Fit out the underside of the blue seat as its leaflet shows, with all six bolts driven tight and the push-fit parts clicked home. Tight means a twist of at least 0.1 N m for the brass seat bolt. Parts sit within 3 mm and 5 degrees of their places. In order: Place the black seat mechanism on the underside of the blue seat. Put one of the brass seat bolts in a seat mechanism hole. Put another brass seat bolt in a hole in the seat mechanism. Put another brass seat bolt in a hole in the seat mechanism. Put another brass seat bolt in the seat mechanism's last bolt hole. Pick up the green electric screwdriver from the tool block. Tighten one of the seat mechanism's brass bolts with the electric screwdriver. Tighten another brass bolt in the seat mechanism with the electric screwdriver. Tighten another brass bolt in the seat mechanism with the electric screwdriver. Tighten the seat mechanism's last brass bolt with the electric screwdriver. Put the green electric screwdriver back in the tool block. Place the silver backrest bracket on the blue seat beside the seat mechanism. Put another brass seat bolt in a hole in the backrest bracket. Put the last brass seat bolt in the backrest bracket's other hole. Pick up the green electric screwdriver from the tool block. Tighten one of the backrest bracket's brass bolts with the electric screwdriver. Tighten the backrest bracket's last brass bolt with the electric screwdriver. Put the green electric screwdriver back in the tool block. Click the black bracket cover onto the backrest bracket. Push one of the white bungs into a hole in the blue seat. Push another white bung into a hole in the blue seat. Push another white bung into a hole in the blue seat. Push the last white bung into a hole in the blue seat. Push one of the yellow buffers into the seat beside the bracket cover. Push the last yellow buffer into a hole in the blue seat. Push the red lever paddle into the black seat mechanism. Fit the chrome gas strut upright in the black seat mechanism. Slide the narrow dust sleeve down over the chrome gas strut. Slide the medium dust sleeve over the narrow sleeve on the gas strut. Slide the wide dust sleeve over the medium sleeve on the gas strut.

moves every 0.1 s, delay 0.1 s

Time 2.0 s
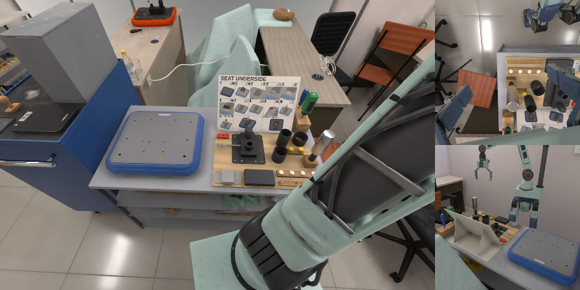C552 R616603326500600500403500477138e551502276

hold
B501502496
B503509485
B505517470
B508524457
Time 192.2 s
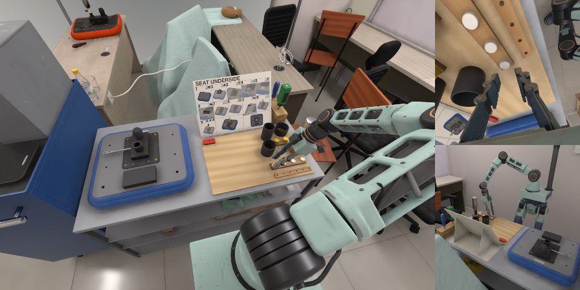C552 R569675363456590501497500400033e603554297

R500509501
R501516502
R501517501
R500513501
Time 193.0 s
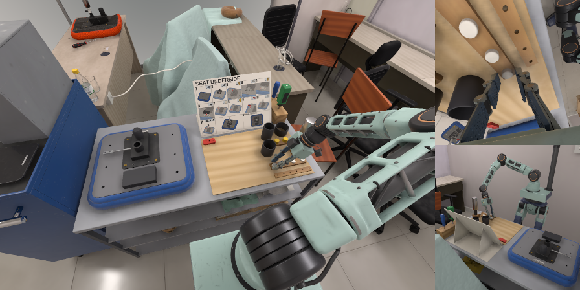C552 R569682364456590501497500400033e604559299

hold
hold
hold
hold
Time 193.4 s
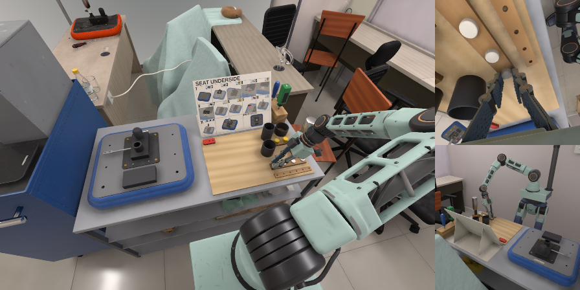C552 R569682364456590501497500400020e604559299

hold
R500499500500500500492
R500492500
R500485500
R500480500
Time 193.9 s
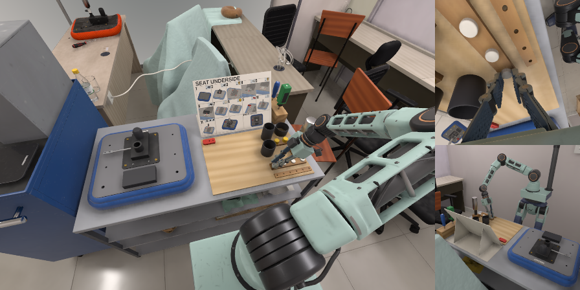C552 R569680364456590501497500400019e603556298

R499480500
R500487500
hold
hold
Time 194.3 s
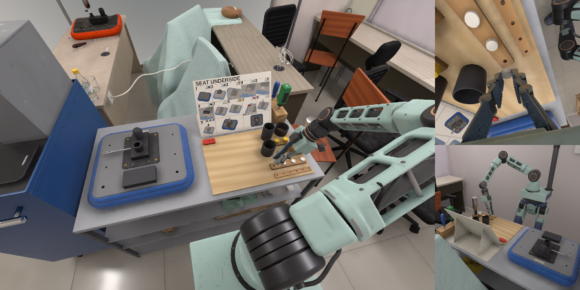C552 R569673364456590501497500400019e602553297

hold
R492489501500501500500
R481477502500502500500
R467474503500503500500
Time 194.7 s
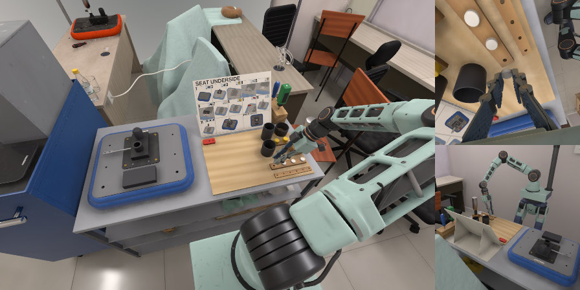C552 R567670364456590502496500400019e600548296

R455477504500503500500
R448481506500504500500
R447484506500504500500
R447487506500503501500
